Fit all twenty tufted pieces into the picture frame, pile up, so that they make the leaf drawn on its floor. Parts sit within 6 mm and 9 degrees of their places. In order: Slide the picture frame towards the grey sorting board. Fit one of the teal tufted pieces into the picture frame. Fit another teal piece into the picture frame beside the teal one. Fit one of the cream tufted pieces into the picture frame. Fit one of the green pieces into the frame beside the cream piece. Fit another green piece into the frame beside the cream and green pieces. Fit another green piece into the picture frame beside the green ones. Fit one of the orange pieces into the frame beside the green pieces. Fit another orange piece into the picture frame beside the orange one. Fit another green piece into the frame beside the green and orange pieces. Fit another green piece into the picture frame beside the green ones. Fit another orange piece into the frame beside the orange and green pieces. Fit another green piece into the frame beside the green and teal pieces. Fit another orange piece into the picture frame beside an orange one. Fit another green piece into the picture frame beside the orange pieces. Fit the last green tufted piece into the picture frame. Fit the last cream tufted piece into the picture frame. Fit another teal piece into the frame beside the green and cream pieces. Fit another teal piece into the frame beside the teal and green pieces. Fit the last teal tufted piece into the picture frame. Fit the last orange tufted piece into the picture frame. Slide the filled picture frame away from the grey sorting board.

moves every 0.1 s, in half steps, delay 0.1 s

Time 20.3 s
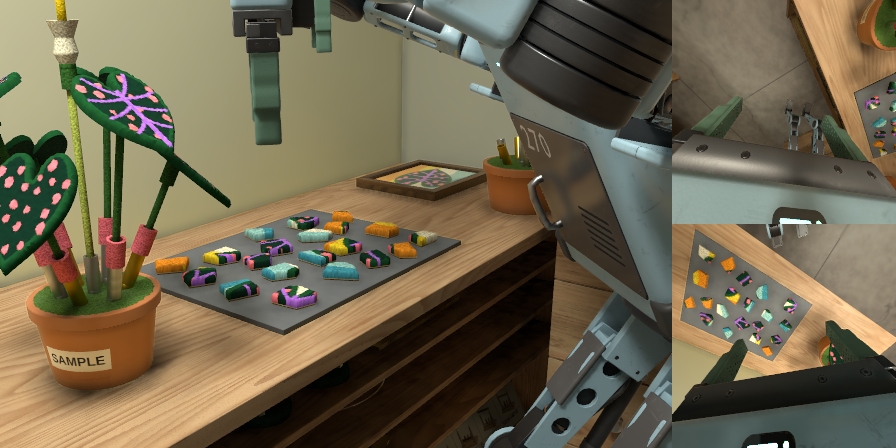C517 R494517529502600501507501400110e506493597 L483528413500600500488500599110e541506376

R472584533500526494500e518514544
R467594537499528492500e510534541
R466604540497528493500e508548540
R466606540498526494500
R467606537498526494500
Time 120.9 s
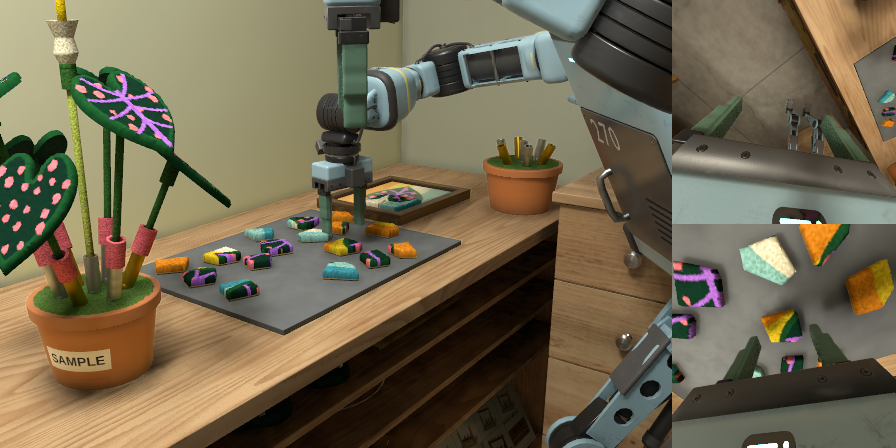C517 R502604585500600501576499565069e558535636 L502527430500600500497500600110e557505388

hold
R500500500
R500502500
R503516501502498499500
R504532500501496497500
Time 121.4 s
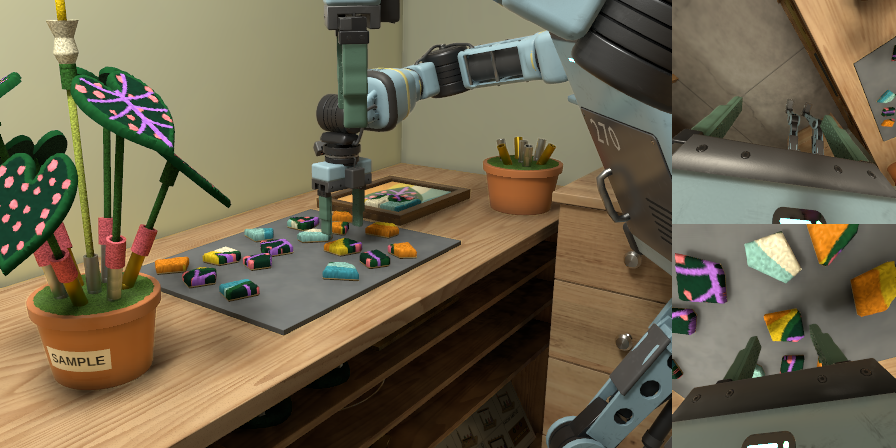C517 R502604585500600500575500566069e558535636 L502527430500600500497500600110e557505388

R504538500
R502536499
R500528500
R500518500
R500508500
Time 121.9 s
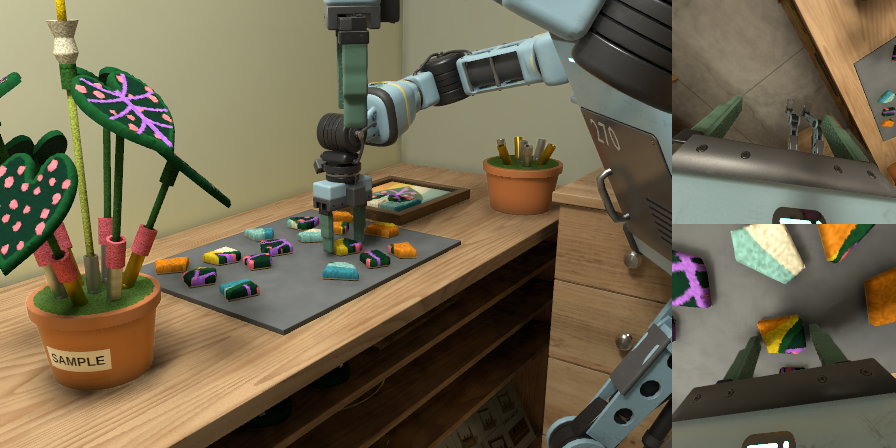C517 R503613585501600500574499567069e558539634 L502527430500600500497500600110e557505388

hold
hold
R500500500500500500497
hold
R500500500500500500497
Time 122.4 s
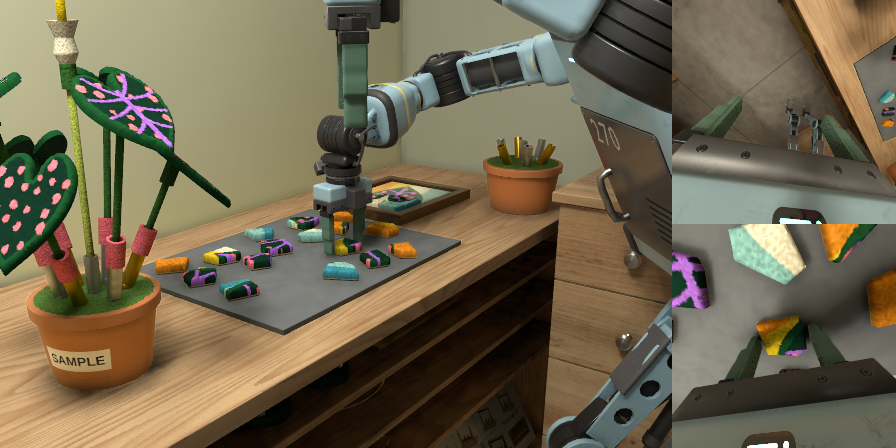C517 R503613585501600500574499567066e558539634 L502527430500600500497500600110e557505388

hold
R500500500500500500497
hold
R500500500500500500497
hold
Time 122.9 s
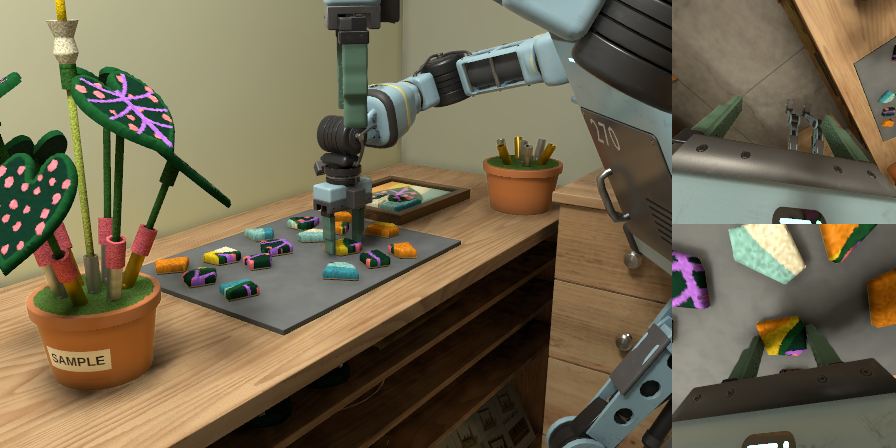C517 R503613585501600500574499568057e558539634 L502527430500600500497500600110e557505388

R500500500500500500497
hold
R500500500500500500497
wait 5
R500498500
R500490500
R500482500
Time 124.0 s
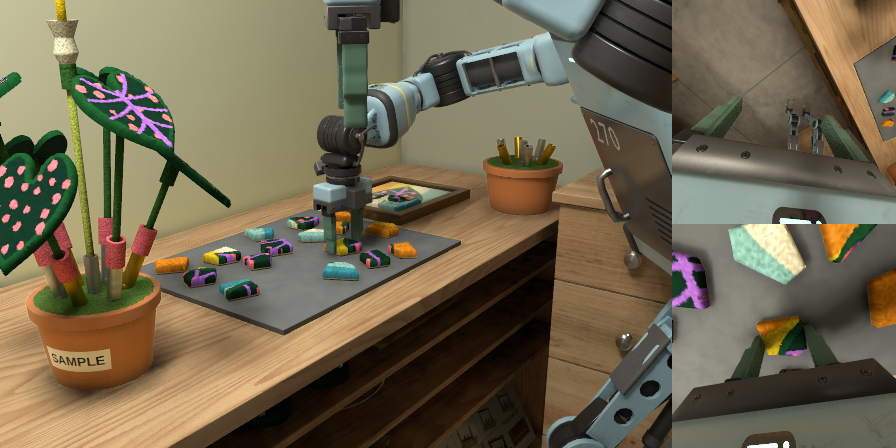C517 R503613585501600500574499568056e558539634 L502527430500600500497500600110e557505388

R500474500
R500470500
R498472501
R500480500
R500488500
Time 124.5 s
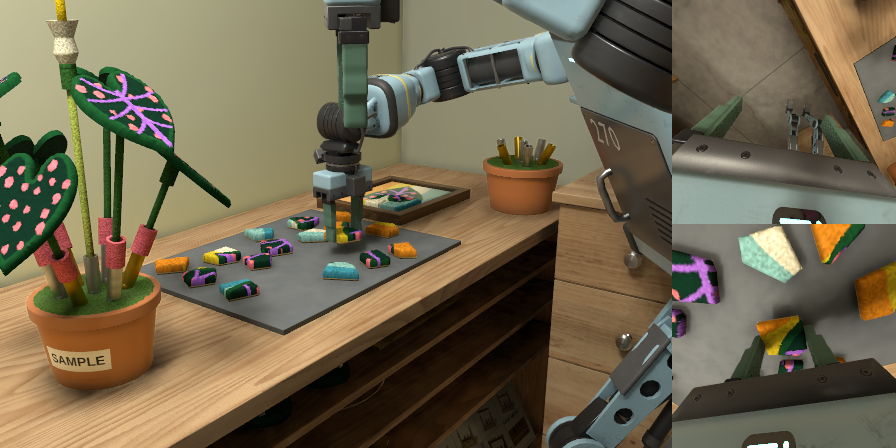C517 R503607585501600500574499567056e558537635 L502527430500600500497500600110e557505388

hold
hold
hold
R501496513
R503490529
R508484551501498502500
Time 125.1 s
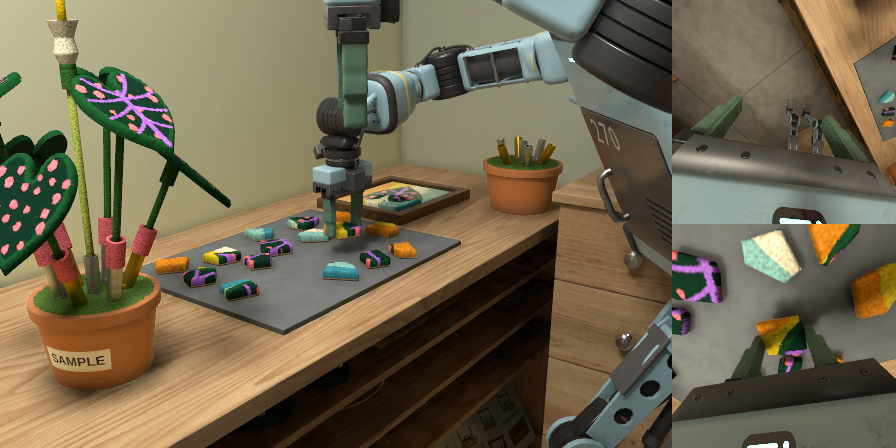C517 R503605586501600500574499568056e559536636 L502527430500600500497500600110e557505388

R509484570501496502500
R511482591e547476537
R512482605500498500500e554474538
R515484612500496500500e557478535
R516490614
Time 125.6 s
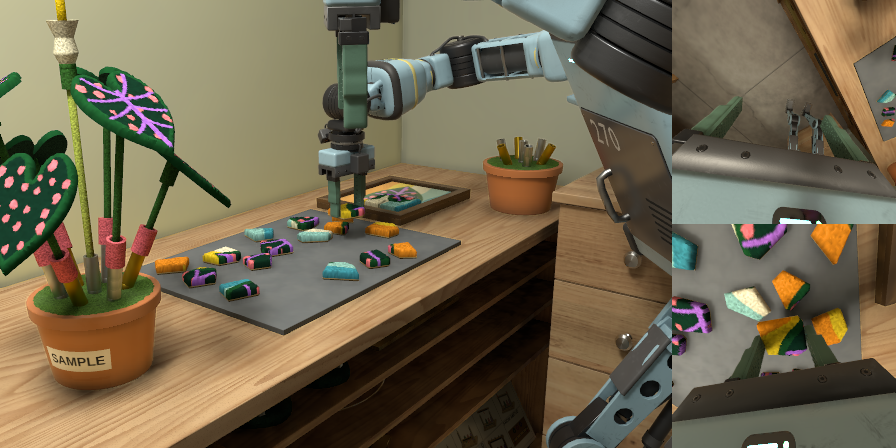C517 R506601606500600500572500569056e570531645 L502528430500600500497500600110e557506388

R514494613500498500500
R514498613502498499500
R514502613502496499500
R515506612
R515512612501498502500
